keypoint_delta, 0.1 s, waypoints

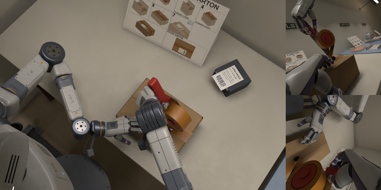R 63 1017 331, 61 72 33, -75 40 53, 16, tips 14 25 124, 21 56 125, 4 57 125, -12 56 122, -27 57 109. L -19 1213 249, 67 72 -17, -73 61 -31, 86, tips 15 4 124, 21 -97 125, 4 -97 125, -13 -98 121, -28 -98 105. Base. Camera 1317, 0 94 33, 100 0 0

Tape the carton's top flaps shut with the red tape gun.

R442509539485509510507495494t509535487i499486495m500495497r500491495l502497499 L500514500503497502497503498t500500500i500500501m500501501r500502501l500500500 B500500500
